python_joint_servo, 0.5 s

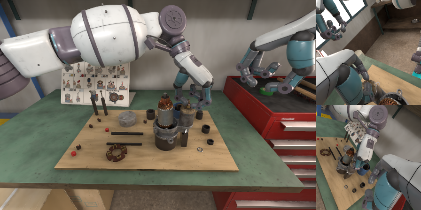R joints 4 110 58 127 106 -65 23, 571 -240 296, 0 0 -100, 84 54 0, 7, tips 24 39 134, 26 78 136, 9 54 93. L joints 134 24 -86 91 127 -79 -52, 651 -95 194, 0 7 -100, 51 86 6, 0, tips 25 -43 133, 27 -72 135, 9 -54 81. Torso joints 324. Base. Camera 257 1 437, 86 2 -52, 2 -100 0
right.servo_j([0.074, 1.922, 1.016, 2.213, 1.853, -1.137, 0.410])
right.gripper.move(0.007)
right.move_thumb(0.024, 0.039, 0.134)
right.move_index(0.026, 0.078, 0.136)
right.move_middle(0.009, 0.054, 0.093)
left.servo_j([2.344, 0.415, -1.493, 1.592, 2.219, -1.377, -0.904])
left.gripper.move(0.000)
left.move_thumb(0.025, -0.043, 0.133)
left.move_index(0.027, -0.072, 0.135)
left.move_middle(0.009, -0.054, 0.081)
torso.move(0.324)
base.move(0.000, 0.000, 0.000)

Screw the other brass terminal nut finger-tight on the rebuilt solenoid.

left.servo_j([2.549, 0.539, -1.702, 1.869, 1.867, -0.969, 0.031])
left.gripper.move(0.004)
left.move_thumb(0.025, -0.041, 0.133)
left.move_index(0.027, -0.075, 0.135)
left.move_middle(0.009, -0.054, 0.082)
